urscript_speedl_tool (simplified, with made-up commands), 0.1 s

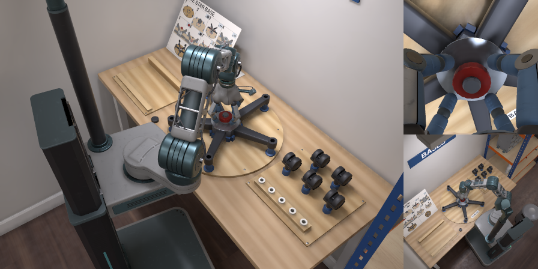R 79 1043 1087, -1 100 0, -83 -1 -56, 68, tips 0 -43 157, 44 0 158, 0 44 158, -44 0 157. Base. Camera 1130, -1 73 68, 100 1 0

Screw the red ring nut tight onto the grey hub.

speedl(in_tool([0.000, 0.000, 0.000, 0.00, 0.00, 0.00]), a=5)
rq_move(156)
set_thumb([0.000, 0.040, 0.000])
set_index([-0.061, 0.000, 0.000])
set_middle([0.000, -0.049, -0.001])
set_ring([0.050, 0.000, 0.000])
set_base([0.000, 0.000, 0.00])
